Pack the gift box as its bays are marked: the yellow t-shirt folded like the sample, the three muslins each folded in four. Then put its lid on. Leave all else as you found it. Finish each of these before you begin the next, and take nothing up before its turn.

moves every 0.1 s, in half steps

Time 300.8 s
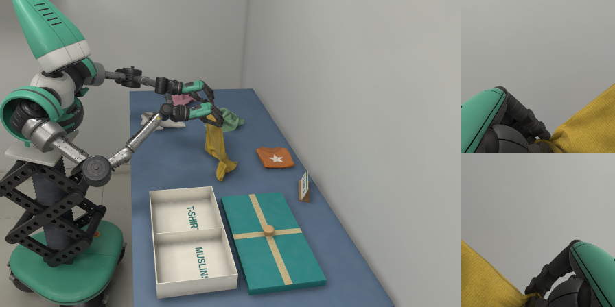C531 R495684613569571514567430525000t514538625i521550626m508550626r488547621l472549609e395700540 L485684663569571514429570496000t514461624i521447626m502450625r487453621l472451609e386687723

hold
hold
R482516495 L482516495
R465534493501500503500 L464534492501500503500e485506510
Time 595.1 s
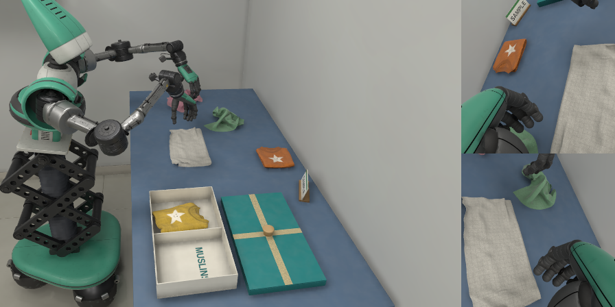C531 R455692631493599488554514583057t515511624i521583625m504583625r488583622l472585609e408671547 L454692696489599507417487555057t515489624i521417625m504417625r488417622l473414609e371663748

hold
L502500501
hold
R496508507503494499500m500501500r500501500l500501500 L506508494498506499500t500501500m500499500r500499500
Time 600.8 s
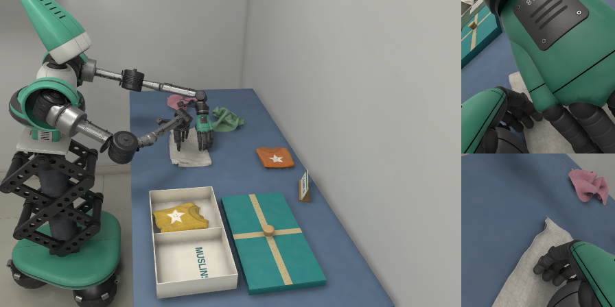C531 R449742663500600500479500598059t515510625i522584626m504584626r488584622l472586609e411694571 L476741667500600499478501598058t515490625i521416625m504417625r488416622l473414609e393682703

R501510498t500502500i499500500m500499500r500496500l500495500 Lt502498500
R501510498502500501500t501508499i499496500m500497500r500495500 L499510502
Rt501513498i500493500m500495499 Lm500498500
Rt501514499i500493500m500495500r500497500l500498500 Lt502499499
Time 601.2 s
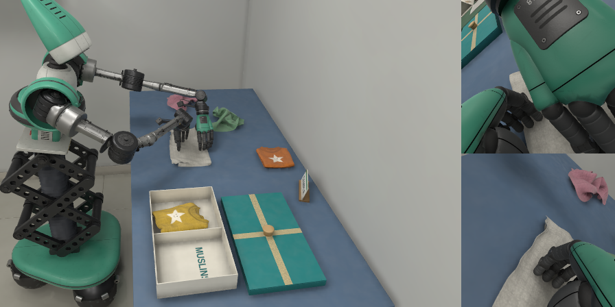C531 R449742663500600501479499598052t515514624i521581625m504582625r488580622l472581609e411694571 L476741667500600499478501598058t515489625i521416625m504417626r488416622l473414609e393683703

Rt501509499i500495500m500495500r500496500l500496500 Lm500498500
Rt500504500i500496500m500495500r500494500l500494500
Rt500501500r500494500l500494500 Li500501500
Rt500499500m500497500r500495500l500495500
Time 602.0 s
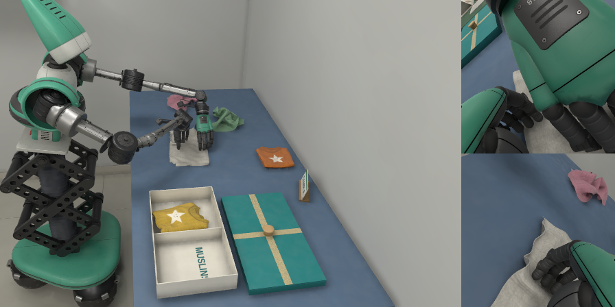C531 R449742663500600501479499598035t515524623i521574625m504573625r488570622l472573609e411694571 L476741667501600499478501598055t516488624i521418625m504417625r488418622l473416609e393682703

Rt504537486i499479495m500488497r500498500l500498500 Li500505500m500505500r500505500l500504500
R503508499t503529487i499482495m500488497r500495500l500495500 Lt500496500i500505500m500505500r500505500l500504500
R503506499t502516492i500487496m500490498r500493500l500493500 Li500505500m500505500r500505500l500504500
R503508499t502514494i500485496m500492499r500493500l500493500 L499510502t500496500i500505500m500505500r500505500l500504500
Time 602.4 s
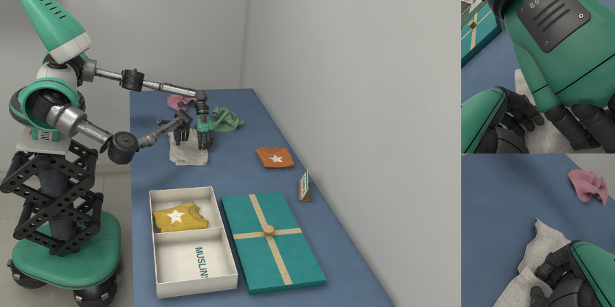C531 R449743663500600501479499598000t517549616i520562623m504562623r488566622l472568609e411695571 L476741667500600500478500598046t515485625i521424625m504424625r488424622l473421609e393682703

Rt502515493i500484495m501492498r500495500l500494500 Lt500495500i500505500m500505500r500505500l500504500
R500510500t502517491i499483494m501491497r500496500l501495500 Li500505500m500505500r500505500l500504500
Rt502518491i499482494m501490497r500496500l501496500 Lt500495500i500505500m500505500r500505500l500504500
Rt502518490i499482493 Lt500494500i500505500m500505500r500505500l500504500
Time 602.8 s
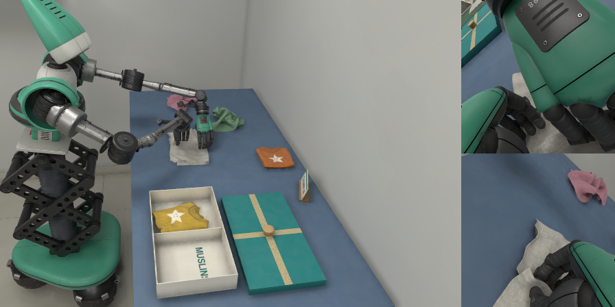C531 R449742663500600502479498598000t517549617i520561624m504561624r488560622l473561609e411695571 L476741667500600500478500598038t515482625i521429625m504430625r488430622l473426609e393682703

Rt502519490i500481493m500489496r500497500l500498500 L499512502t500494500i500505500m500505500r500505500l500504500
Rt502520489i500480492m500488496r500497500l500498500 Lt500494500i500505500m500505500r500505500l500504500
Lt501493499i500505500m500505500r500505500l500505500
R501510498t502521489l500498500 Lt501493499i500505500m500505500r500505500l500505500
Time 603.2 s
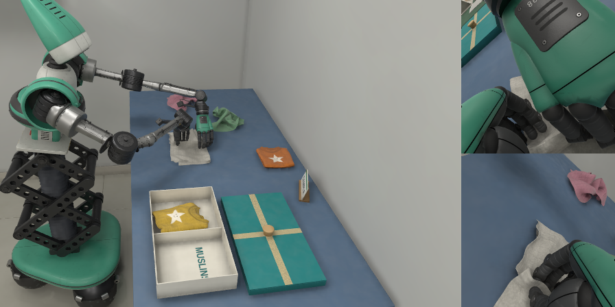C531 R449742664500600502479498598000t518548618i521561625m504559625r488556622l473559609e411695571 L476741667500600500478500598027t514478625i521435625m504436625r488436622l473431609e393682703

Ri499479492 L502510501t501493500i500505500m500505500r500505500l500505500
Rt502522488m501488495r500499500 L501510503i500505500m500505500r500505500l500506500
Ri498478491r500498500l500499500 Lt500496500i500505500m500505500r500505500l500506500
Rt501523487i497477491m501488495l500498500 Lt500494500i500505500m500505500r500505500l500506500
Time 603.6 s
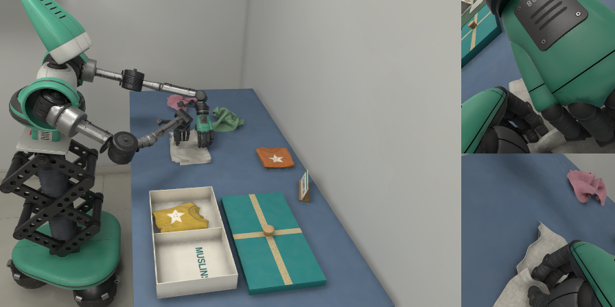C531 R449742664500600502479498598000t519549619i522561625m504558625r488555622l473557609e411695571 L476741667500600500478500598015t515471625i521441625m504442625r488443622l472439609e393682703

L499512502t500494500i500505500m500505500r500505500l500506500
Lt500494500i500505500m500505500r500505500l500506500
R501510498t502524486i500476490m500488494r500499500l500499500 Lt500493500i500506500m500505500r500505500l500506500
Rm500487494r500498500l500499500 Lt500497499i500506499m500505500r500505500l500506500
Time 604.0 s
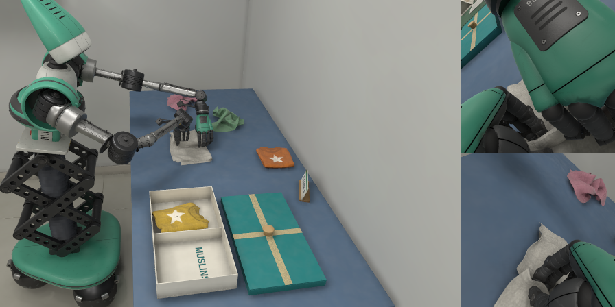C531 R449742664500600502479498598000t517549619i519561626m504558625r488554622l472555609e411695571 L476740667500600500478500598007t515468625i521445626m504447626r488449622l472446610e393682703

L501512503i500507499m500506500r500505500l500505500
R503510499l500499500 L501512503t500489497m500502499
Lt502472491i499513495m500505497
Lt504460481i498519490m501507494
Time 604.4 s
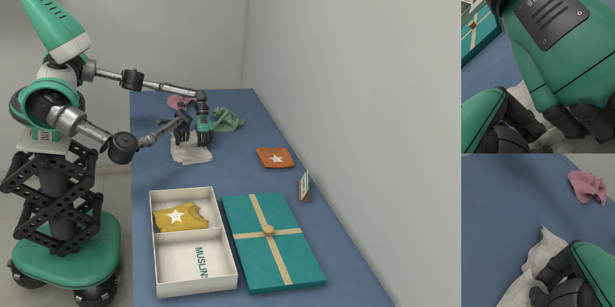C531 R449742664500600502479498598000t517549619i516561625m503556625r488552622l472554609e411695571 L476741667500600500478500598000t516465625i521449626m504449625r488453622l472451610e393682703

Lt505458477i497522488m501510494
Lt505458477i497523488m501511494
Rt503524486 Lt505459477
R501512498
Ri504475490 Lm501512494
R501510498 Li497525488
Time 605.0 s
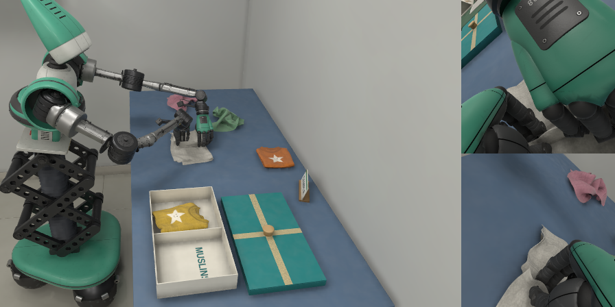C531 R449742664500600502479498598000t517549619i516561625m503556625r488552622l472554609e411695571 L476741667500600499478501598000t516462624i522448626m504448625r488454622l472451610e393682703

hold
Rt502524485r500499500l500499500 Lt505459477
Rm501489495 Li497525487m501512493
hold
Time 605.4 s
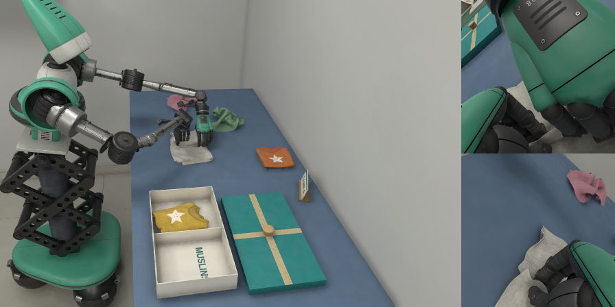C531 R449742664500600502479498598000t518549619i518561626m503555625r488552622l472553609e411695571 L476741667500600499478501598000t516463625i521448626m503449625r488454622l472451610e393682703

Lt505458476
Rt502525485i502474489 Lm504512494
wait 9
R501502498 L501502503
R501494498 L501492503
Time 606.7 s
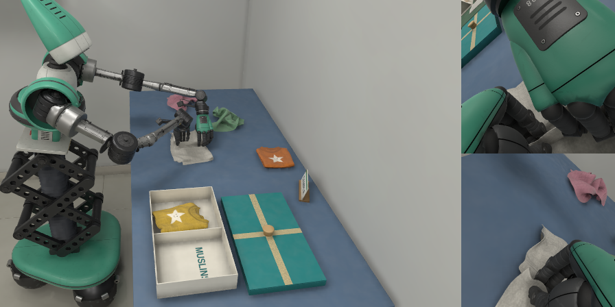C531 R449742663500600501479499598000t518550619i517562626m503554625r488551622l472553609e411695571 L476740667500600500478500598000t516463624i521448626m502450625r488454622l472451610e393683703

R500484500497498501500 L502484501
R500476500 L500478500
R497474501 L498474499
R498478499m502490495 L497476501
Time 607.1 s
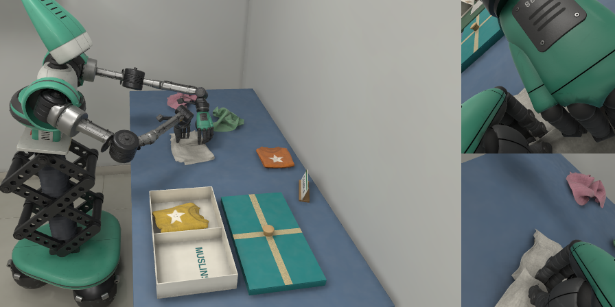C531 R449738663500600500478499597000t518550619i517562626m503553625r488551622l472553609e412693571 L476737667500600500478500598000t517462624i522448626m502451625r488454622l472451610e393682706

R500478500497500501500r500499500 L500476500
R500478500 L499478502
R499476502 L500476500
R497478501 L499478502
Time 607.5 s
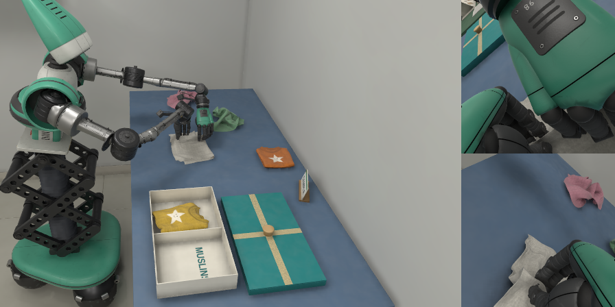C531 R449734663499600499478501597000t518550619i517562626m504554625r488551622l472553609e412691571 L476732668500600500478500598000t517462624i522448626m502452624r488454622l472451610e392680708

R500476500 L500476500
R500478500 L500478500
R500486500 L500486500
hold
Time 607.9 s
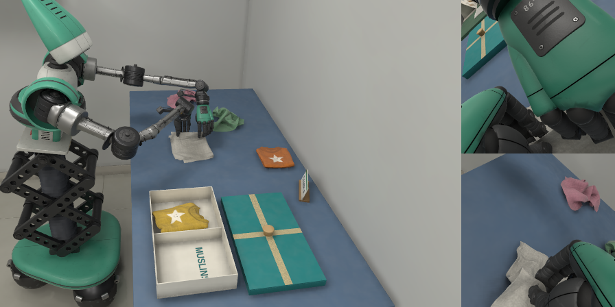C531 R450730663499600499478501597000t518550619i517562626m504554625r488551622l472553609e413690572 L476728667500600500478500598000t517462624i522448626m502452624r488454622l472451610e393679709

R498500499
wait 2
R496474500 L498474499
R494448499 L496448500
R492430498 L493430501
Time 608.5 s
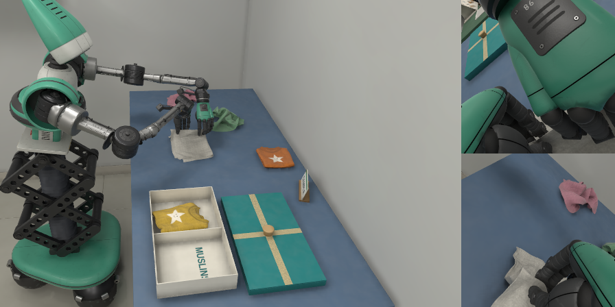C531 R449726663499600499478500597000t518550619i517562626m504554625r488551622l472553609e413688571 L475725667500600500478500598000t517462624i522448626m502452624r488454622l472451610e393678710

R490432497498500499500 L491432500
R490432497e509466496 L494430499
R492432498 L494430499
R492432498 L493430501e502464510
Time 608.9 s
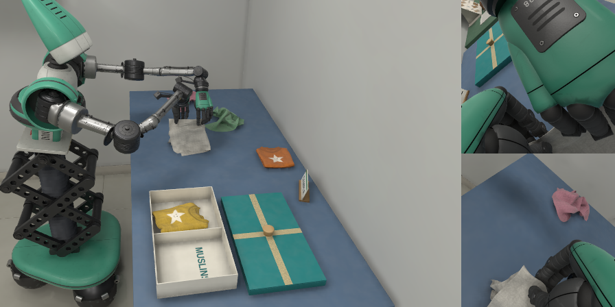C531 R448711663500600499478501597000t518550619i517562626m504554625r488551622l472553609e415682571 L474710667500600500478500598000t517462624i522448626m502452624r488454622l472451610e392673713

R491432500 L493432501
R489432499 L493432501
R490432497 L494432499
R492432498 L494430499
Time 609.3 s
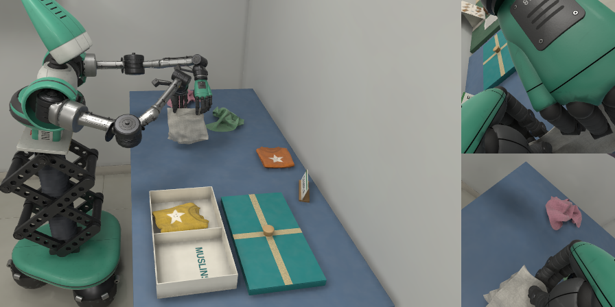C531 R446699662500600499478501597000t518550619i517562626m504554625r488551622l472553609e416676571 L472698667500600500478500598000t517462624i522448626m502452624r488454622l472451610e393666714

R492434498 L494430499
R492432498 L493432501
R490436497 L493436501
R494458499 L496458500
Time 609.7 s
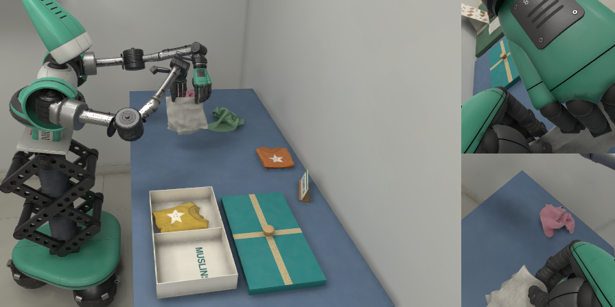C531 R445684662500600499478501597000t518550619i517562626m504554625r488551622l472553609e417670573 L471683667500600500478500598000t517462624i522448626m502452624r488454622l472451610e393660713

L498482499
R500500500
hold
hold
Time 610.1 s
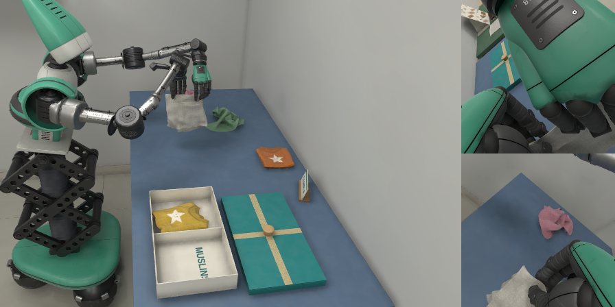C531 R445682662500600499478501597000t518550619i517562626m504554625r488551622l472553609e418669574 L471681667500600500478500598000t517462624i522448626m502452624r488454622l472451610e393659712

hold
hold
hold
hold
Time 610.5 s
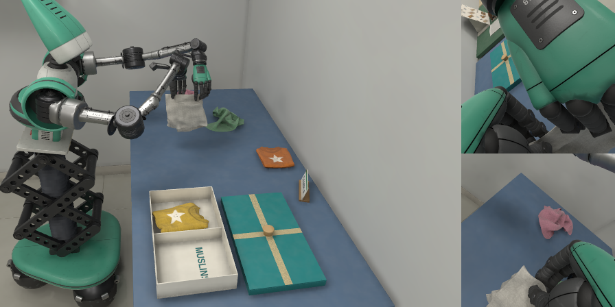C531 R445682662500600499478501597000t518550619i517562626m504554625r488551622l472553609e418669574 L470681667500600500478500598000t517462624i522448626m502452624r488454622l472451610e393659712

hold
hold
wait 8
B500498500
B500494500
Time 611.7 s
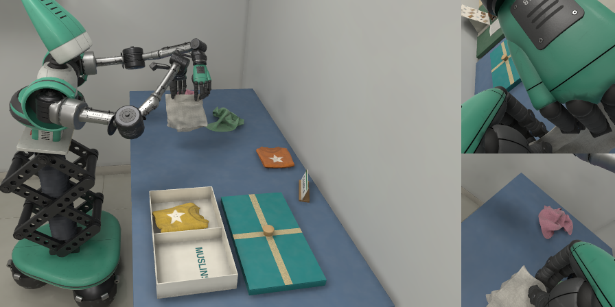C531 R445682662500600498478501597000t518550619i517562626m504554625r488551622l472553609e418669574 L470681667500600500478500598000t517462624i522448626m502452624r488454622l472451610e393659712

R498500499 B499488500
B499482500
B499477500
B499472500
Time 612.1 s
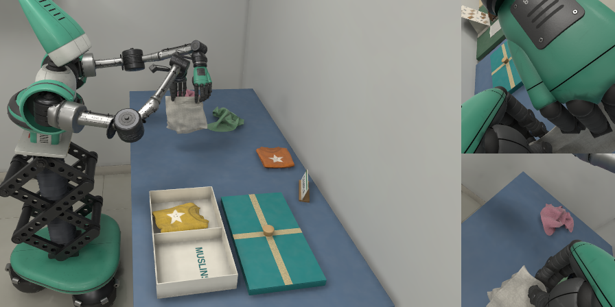C531 R446682654500600498478501597000t518550619i517562626m504554625r488551622l472553609e419669567 L472681659500600500478500598000t517462624i522448626m502452624r488454622l472451610e394659706

B498467500
B498462500
B498458500
B497453500
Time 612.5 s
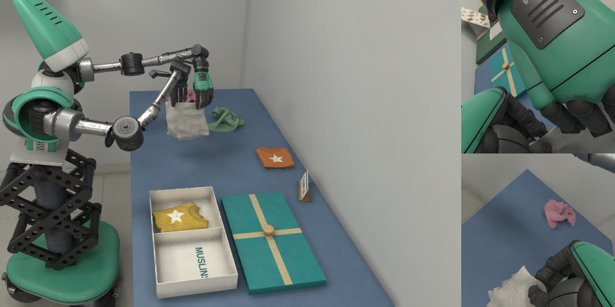C531 R448682641500600498478502597000t518550619i517562626m504554625r488551622l472553609e421669553 L474681646500600500478500598000t517462624i522448626m502452624r488454622l472451610e396659691

B497449500
B497446500
B497443500
B497439500
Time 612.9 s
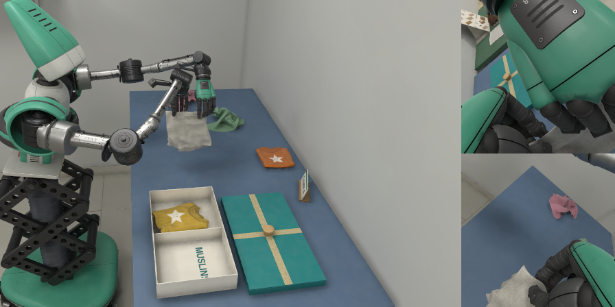C531 R451682620500600498478501597000t518550619i517562626m504554625r488551622l472553609e424669531 L477681625500600500478500598000t517462624i522448626m502452624r488454622l472451610e399659670

B497436500
B496434500
B496432499
B496430500
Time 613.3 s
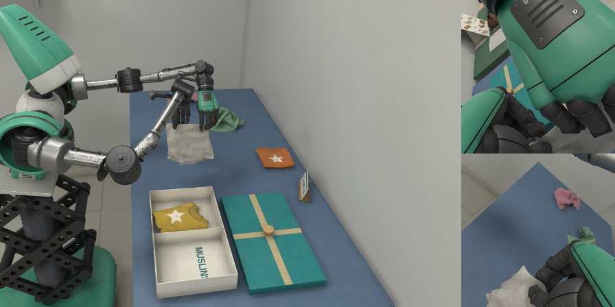C531 R455682593500600498478501597000t518550619i517562626m504554625r488551622l472553609e428669505 L481681598500600500478500598000t517462624i522448626m502452624r488454622l472451610e403659643

B497429500
B496429500
B496429499
B496429500
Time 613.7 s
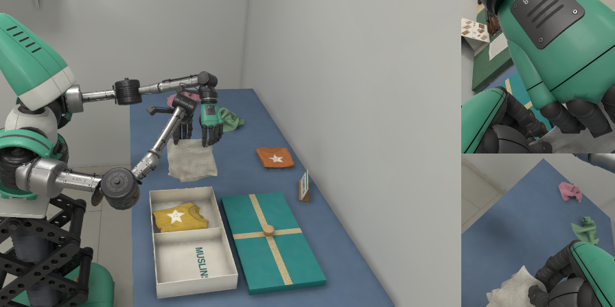C531 R460682561500600499478501598000t518550619i517562626m504554625r488551622l472553609e432669477 L486681566500600500478500598000t517462624i522448626m502452624r488454622l472451610e408659615

B497429500
B496429500
B496431500
B496433500
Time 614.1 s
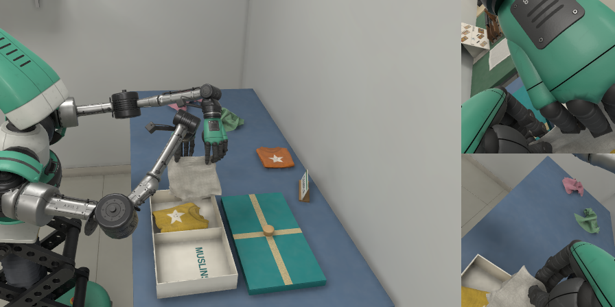C531 R465682533500600499478501598000t518550619i517562626m504554625r488551622l472553609e437669448 L490681538500600500478500598000t517462624i522448626m502452624r488454622l472451610e412659587

L499498502 B497435500
B497437500
B497440500
B497444500
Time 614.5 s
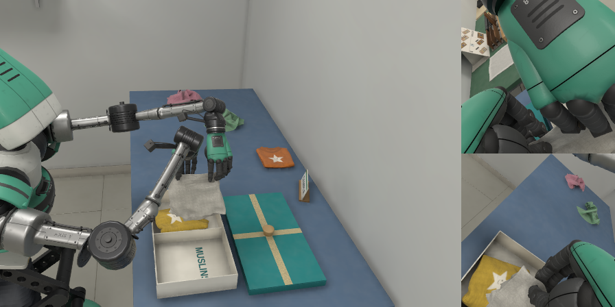C531 R468682508500600499478501598000t518550619i517562626m504554625r488551622l472553609e441669423 L494681513500600500478500598000t517462624i522448626m502452624r488454622l472451610e416659561

B497448500
B497451500
R498502504500500500500 B497455499
B498459500
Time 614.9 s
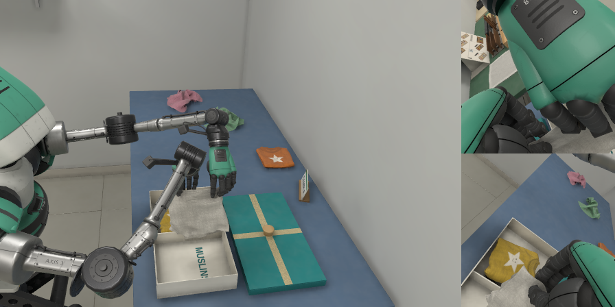C531 R471682489500600499478501598000t518550619i517562626m504554625r488551622l472553609e444669403 L497681493500600500479500598000t517462624i522448626m502452624r488454622l472451610e419659541

B498465500
B499469500
B499474500
B499479500
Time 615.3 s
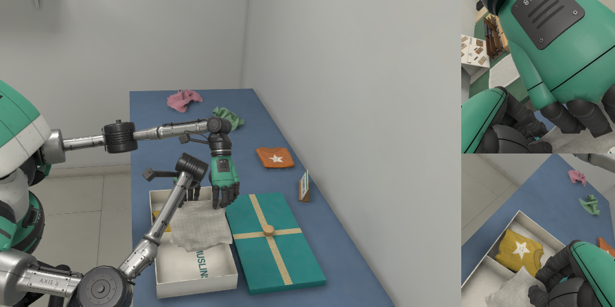C531 R473682477500600499478501598000t518550619i517562626m504554625r488551622l472553609e446669390 L499681482500600500478500598000t517462624i522448626m502452624r488454622l472451610e421659528

B499485500
B499491500
B500496500
hold
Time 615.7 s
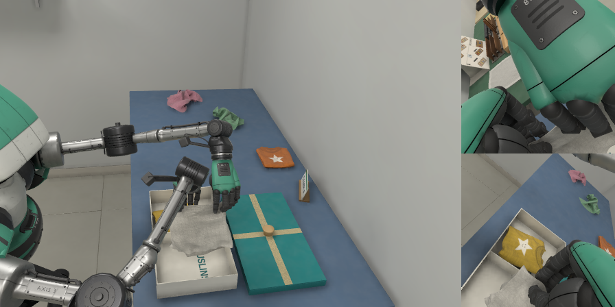C531 R474682473500600499478501598000t518550619i517562626m504554625r488551622l472553609e446669385 L499681478500600500478500598000t517462624i522448626m502452624r488454622l472451610e422659524

hold
hold
hold
R498498499
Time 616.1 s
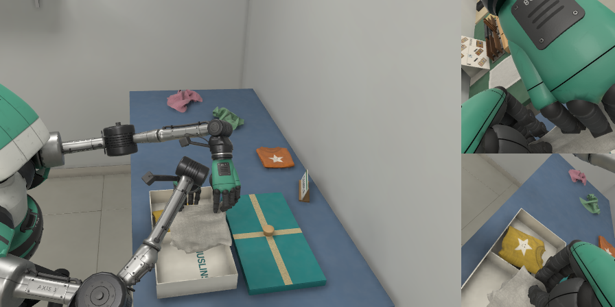C531 R474682474500600499478501598000t518550619i517562626m504554625r488551622l472553609e446669386 L500681479500600500478500598000t517462624i522448626m502452624r488454622l472451610e422659524

hold
hold
R500502500
hold
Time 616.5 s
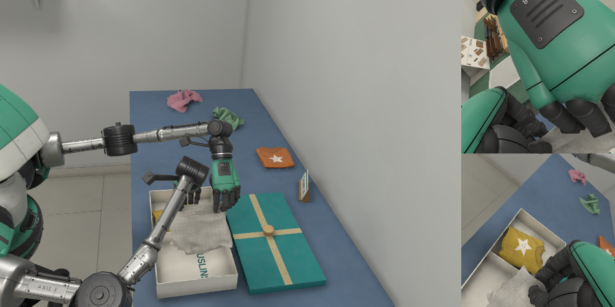C531 R474682474500600499478501598000t518550619i517562626m504554625r488551622l472553609e446669386 L500681479500600500478500598000t517462624i522448626m502452624r488454622l472451610e422659524

hold
hold
hold
hold
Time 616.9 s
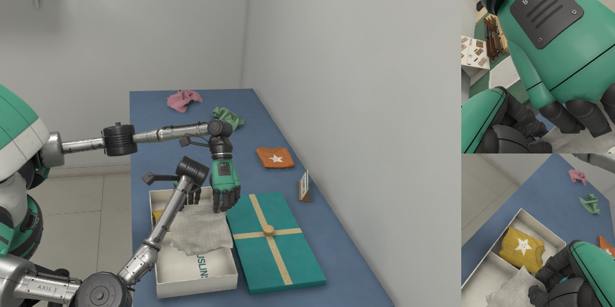C531 R474682474500600499478501598000t518550619i517562626m504554625r488551622l472553609e446669386 L500681478500600500478500598000t517462624i522448626m502452624r488454622l472451610e422659524

hold
hold
hold
hold
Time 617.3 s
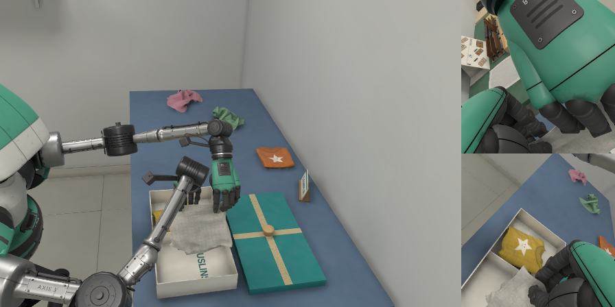C531 R474682474500600499478501598000t518550619i517562626m504554625r488551622l472553609e446669386 L500681478500600500478500598000t517462624i522448626m502452624r488454622l472451610e422659524

hold
hold
hold
hold
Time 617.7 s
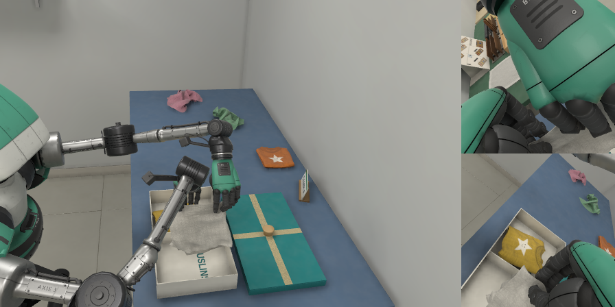C531 R474682474500600499478501598000t518550619i517562626m504554625r488551622l472553609e446669386 L500681478500600500478500598000t517462624i522448626m502452624r488454622l472451610e422659524

hold
hold
hold
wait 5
B500496500
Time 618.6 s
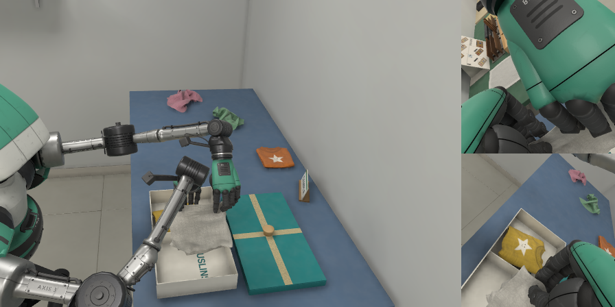C531 R474682474500600499478501598000t518550619i517562626m504554625r488551622l472553609e446669386 L500681478500600500478500598000t517462624i522448626m502452624r488454622l472451610e422659524

B501484500
B501469500
L501500489 B501457500
Rl500499500 B501455500
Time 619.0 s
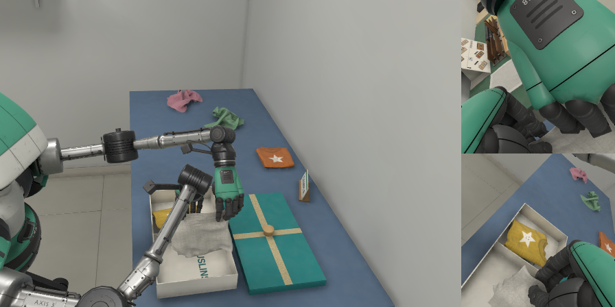C531 R477682461500600499478501598000t518550619i517562626m504554625r488551622l472553609e449669376 L502681466500600500478500598000t517462624i522448626m502452624r488454622l472451610e424659514

B502462500
B501478500
hold
hold
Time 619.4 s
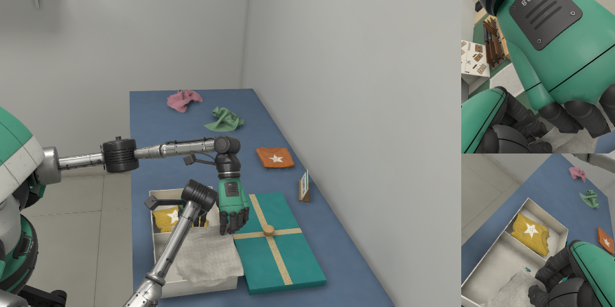C531 R479682452499600499478500598000t518550619i517562626m504554625r488551622l472552609e451669365 L505681456500600501479499598000t517462624i522448626m502452624r488454622l472451610e427659503

hold
hold
hold
hold
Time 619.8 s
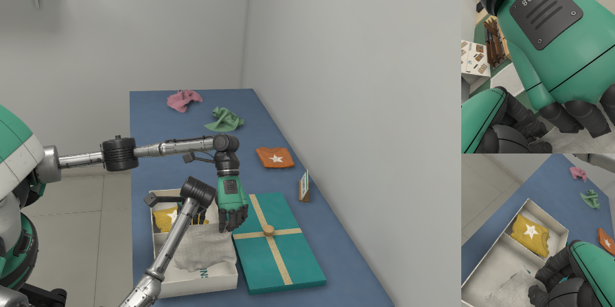C531 R479682453500600499478501598000t518550619i517562626m504554625r488551622l472552609e451669366 L504681458500600500478500598000t517462624i522448626m502452624r488454622l472451610e427659504

hold
hold
hold
hold
